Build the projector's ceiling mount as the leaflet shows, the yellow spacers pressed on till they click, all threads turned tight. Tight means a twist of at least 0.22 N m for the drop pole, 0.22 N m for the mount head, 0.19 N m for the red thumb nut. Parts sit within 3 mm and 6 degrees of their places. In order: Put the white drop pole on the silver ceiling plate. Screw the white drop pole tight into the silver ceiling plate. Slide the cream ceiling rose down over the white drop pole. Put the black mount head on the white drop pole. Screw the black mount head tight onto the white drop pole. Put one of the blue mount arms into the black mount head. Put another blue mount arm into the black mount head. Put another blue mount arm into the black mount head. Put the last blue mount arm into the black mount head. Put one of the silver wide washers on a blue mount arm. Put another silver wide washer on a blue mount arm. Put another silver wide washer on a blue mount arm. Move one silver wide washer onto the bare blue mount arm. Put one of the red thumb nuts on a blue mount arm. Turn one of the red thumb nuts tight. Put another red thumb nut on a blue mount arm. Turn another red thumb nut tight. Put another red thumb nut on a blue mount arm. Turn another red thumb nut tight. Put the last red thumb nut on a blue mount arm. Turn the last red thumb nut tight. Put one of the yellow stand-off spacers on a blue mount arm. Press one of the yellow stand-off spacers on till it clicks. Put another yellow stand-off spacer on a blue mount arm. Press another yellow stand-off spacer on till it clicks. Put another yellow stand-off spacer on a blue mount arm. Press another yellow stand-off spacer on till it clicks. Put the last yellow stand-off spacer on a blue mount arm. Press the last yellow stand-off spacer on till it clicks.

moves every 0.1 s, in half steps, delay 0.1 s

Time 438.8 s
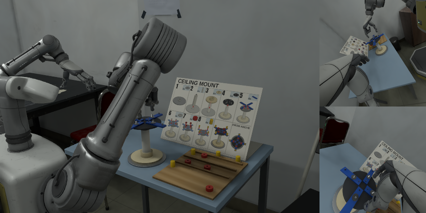C518 R485599538499600504550497586050t511505634i516597636m506547580r489544571e502524432 L398594608500600500407500537104t506535618i525364618m507363618r488362614e315578570

R583522405498454500500t502511500i500490500e580564387
R582534409498452500500t502510500i500489500e572572392
R580542411496450500500t502509500i500490500e559576401
R576550412496448500500t501507500i500495500e550578410
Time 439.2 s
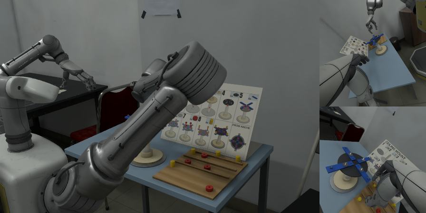C518 R502604519499600503520498598031t513518634i516583636m506547580r489544571e519537407 L398594608500600500407500537104t506535618i525364618m507363618r488362614e315578570

R574554414498450498500t499497500i500497499e539576421
R573562418498452498500t499502500i500492499m500500499r500500499
R571568420498452498500t500501500i500498500m500500501r500500501
R567572424498456498500t500501500i500501500
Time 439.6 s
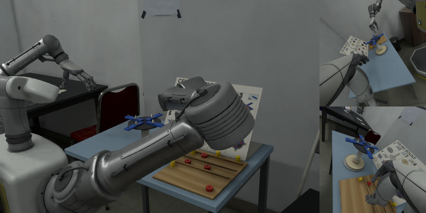C518 R517615501499600501485498599024t514521634i517576635m506546579r489544571e527553389 L398594608500600500407500537104t506535618i525364618m507363618r488362614e315578570

R565572425498460498500t500506499i500496499m500501500r500500499
R560570431496466498500t500502500i499500500m500501500r500500499
R551564440498474500500e507528485
R536552459498484500500r500500501
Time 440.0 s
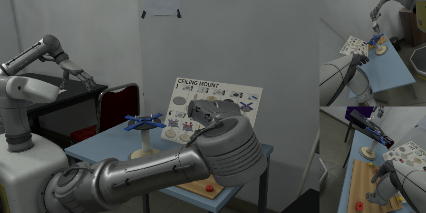C518 R531631486500600501458499591018t515526634i517574635m506547580r489544571e531566379 L398594608500600500407500537104t506535618i525364618m507363618r488362614e315578570

R520538478498492498500
R507522489498496498500
R500506496
hold
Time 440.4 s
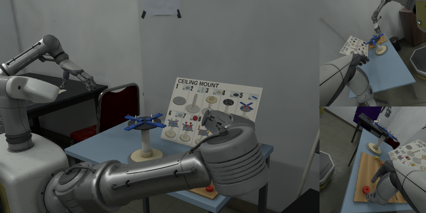C518 R536639481500600500451500587020t514525634i516576635m506547580r489544571e531568378 L398594608500600500407500537104t506535618i525364618m507363618r488362614e315577570

hold
hold
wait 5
R498500500
hold
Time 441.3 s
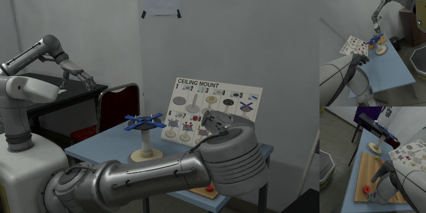C518 R536639481500600500450500587020t514525634i516576635m506547580r489544571e531568378 L398594608500600500407500537104t506535618i525364618m507363618r488362614e315577570

hold
R500498498
R500500498
R500514498
R498530500
R498532500
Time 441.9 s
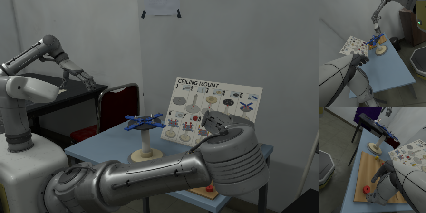C518 R536641481500600500450500587020t514525634i516576635m506547580r489544571e532569378 L398594608500600500407500537104t506535618i525364618m507363618r488362614e315577570

R498524500t500502500i500499500
R500512498t501505500i500495500
R500504498
Rt501504500i500495500
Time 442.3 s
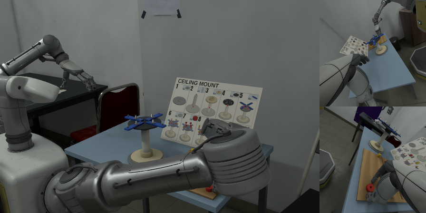C518 R536646481500600500450500587016t515529634i516573635m506547580r489544571e533570379 L398594608500600500407500537104t506535618i525364618m507363618r488362614e315577570

Rt501504500i500495500
Ri500495500
Rt500503500i500494500
Ri500496499
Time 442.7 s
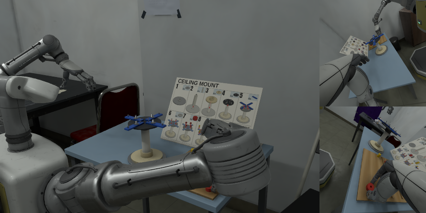C518 R536646481500600500450500587011t515532634i516570636m506547580r489544571e533570379 L398594608500600500407500537104t506535618i525364618m507363618r488362614e315577570

Rt500507498i501491497m500500498r500500498
Rt501513496i502487495m500500496r500500497
R498500498t501514496i502487496r500500497
Rt501515495i502487496m500500497r500500497
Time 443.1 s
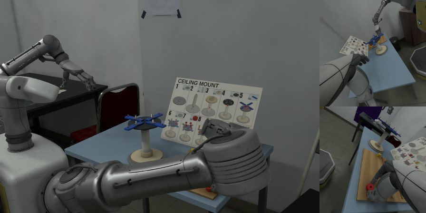C518 R536646481500600500450500587009t516532634i517567635m506548578r489544570e533570379 L398594608500600500407500537104t506535618i525364618m507363618r488362614e315577570

Rt501515496m500500497r500500497
Rt501514496m500500497r500500497
Rt501514496m500500497r500501497
R500496498t501514496m500500497r500501497
